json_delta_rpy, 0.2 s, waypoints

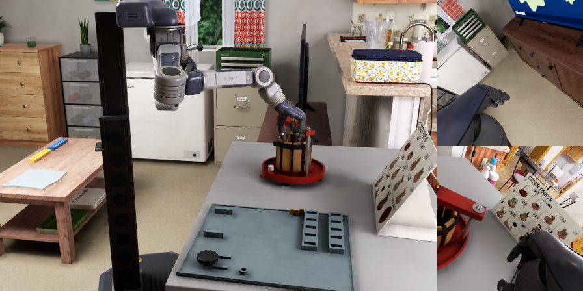R 471 -418 224, 0 0 -100, 99 -13 0, 19, tips 15 23 124, 15 70 126, 7 44 74, -10 40 66, -22 39 59. L 238 449 255, 0 -9 -100, -48 -87 8, 96, tips 15 12 123, 21 -106 124, 4 -106 125, -13 -107 122, -28 -104 102. Base. Camera -34 -1899 715, 16 93 -32, 98 -17 -1

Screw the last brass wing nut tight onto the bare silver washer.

{"right": {"position": {"x": -6.9, "y": -34.1, "z": -7.8}, "rotation": {"roll": 0.0, "pitch": 0.1, "yaw": -9.0}, "thumb": {"thumb_x": -0.1, "thumb_y": 0.2, "thumb_z": 0.0}, "index": {"index_x": -0.1, "index_y": 0.2, "index_z": 0.0}, "middle": {"middle_x": 0.0, "middle_y": 0.1, "middle_z": 0.2}, "ring": {"ring_x": 0.0, "ring_y": 0.0, "ring_z": 0.1}, "little": {"little_x": 0.2, "little_y": 0.0, "little_z": 0.1}}, "left": {"position": {"x": -0.1, "y": -0.1, "z": 0.0}}, "base": {"forward": 0.2, "left": 0.0, "turn_left": 0.0}}
